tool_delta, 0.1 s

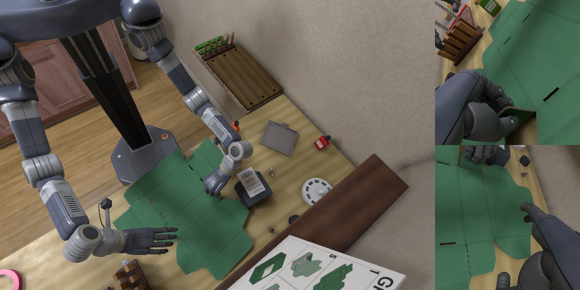R -180 821 29, 0 100 1, 100 0 7, 96, tips 16 22 106, 27 143 96, 4 140 111, -16 129 107, -36 114 92. L 48 883 220, 8 99 -12, 81 0 59, 0, tips 16 -41 124, 21 -55 126, 4 -53 125, -12 -51 121, -27 -50 109. Base. Camera 953, 7 90 42, 100 -7 0

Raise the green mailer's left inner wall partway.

R500500500t500500500i500500501m500506497r499505497l499504498 L498518498500500500500t501479491i499512495m500507497r500503499l500500500 B500500500
